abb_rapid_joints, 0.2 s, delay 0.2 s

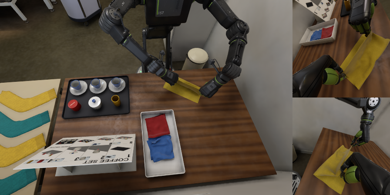R joints 100 23 -130 89 -28 23 136, 464 0 61, -23 16 -96, 41 91 5, 0, tips 6 46 122, 18 45 124, 6 45 63, -10 43 56, -22 41 51. L joints 73 31 -75 63 90 -73 -27, 570 174 68, -25 16 -96, -51 82 27, 0, tips 18 -42 125, 16 -53 126, 6 -45 63, -10 -43 56, -22 -42 51. Torso joints 391. Base. Camera 944 -220 802, -44 5 -90, 9 100 1
T_ROB_R: MoveAbsJ [99.5,23.0,-129.9,88.8,-27.6,22.6,135.7], vmax, fine, tool0;
T_ROB_R: g_MoveTo 0.0;
T_ROB_R: Set_thumb [5.6,46.1,121.7];
T_ROB_R: Set_index [17.9,45.3,123.6];
T_ROB_R: Set_middle [6.4,45.0,62.6];
T_ROB_R: Set_ring [-10.0,43.2,55.7];
T_ROB_R: Set_little [-21.7,41.5,51.0];
T_ROB_L: MoveAbsJ [73.2,31.0,-74.8,63.0,89.9,-72.9,-27.1], vmax, fine, tool0;
T_ROB_L: g_MoveTo 0.0;
T_ROB_L: Set_thumb [17.7,-41.9,125.0];
T_ROB_L: Set_index [16.3,-52.9,126.0];
T_ROB_L: Set_middle [6.4,-45.0,62.6];
T_ROB_L: Set_ring [-10.0,-43.3,55.7];
T_ROB_L: Set_little [-21.8,-41.7,51.0];
Set_torso [391.5];
Set_base [0.0,0.0,0.0];

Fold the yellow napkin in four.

T_ROB_R: MoveAbsJ [96.1,23.8,-129.0,84.5,-25.4,24.2,136.0], vmax, fine, tool0;
T_ROB_R: Set_thumb [16.7,57.4,117.3];
T_ROB_R: Set_index [19.8,31.4,116.6];
T_ROB_R: Set_ring [-10.1,43.5,55.5];
T_ROB_R: Set_little [-21.3,41.5,51.1];
T_ROB_L: MoveAbsJ [73.5,24.7,-75.8,52.7,89.4,-74.5,-30.2], vmax, fine, tool0;
T_ROB_L: Set_thumb [17.1,-61.2,117.6];
T_ROB_L: Set_index [20.9,-30.8,116.5];
T_ROB_L: Set_middle [6.4,-44.7,62.7];
T_ROB_L: Set_ring [-10.4,-42.9,55.7];
T_ROB_L: Set_little [-21.4,-41.7,51.0];
Set_base [0.2,-0.2,0.0];
